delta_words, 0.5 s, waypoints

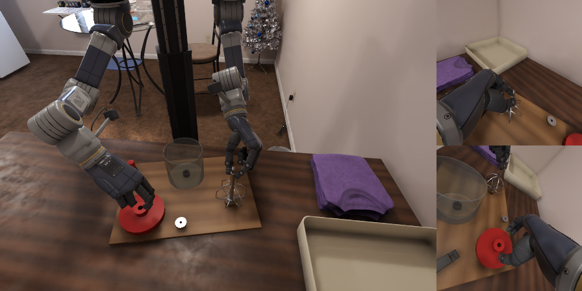R -205 466 313, 0 100 0, 92 0 -39, 56, tips 15 12 124, 24 82 125, 6 82 125, -10 40 66, -21 39 59. L 41 420 357, -35 76 -54, -84 0 55, 1, tips 15 -35 125, 16 -59 126, 6 -44 75, -10 -40 66, -22 -39 60. Base. Camera 556, 0 68 73, 100 0 0

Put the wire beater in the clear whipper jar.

R right 1 down 1 near 1 tipaway 0 open 1t500500500i500500500m500500500r500500501l500500500 L up 6 tipaway 0 close 1t500494499i501506499m500500495r500500496l501500497 B500500500
